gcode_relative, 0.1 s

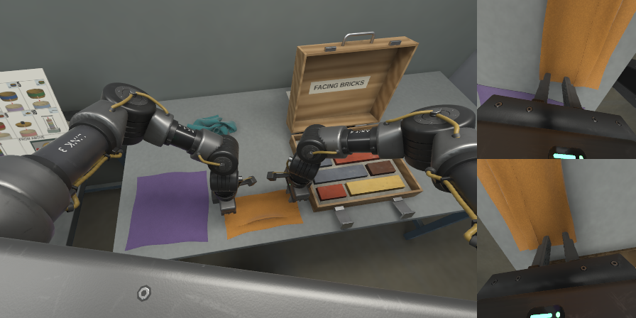R 464 -138 31, -1 0 -100, 96 28 -1, 24. L 396 81 31, 0 0 -100, -96 -27 0, 24. Base. Head 7 57. Camera 120 8 777, 54 7 -84, 12 -99 0

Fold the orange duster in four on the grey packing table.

T1 G91 G1 X3.5 Y0.8 Z-3.4 A0.1 B-0.3 C0.1 S24.1
T2 G91 G1 X3.8 Y0.8 Z-2.9
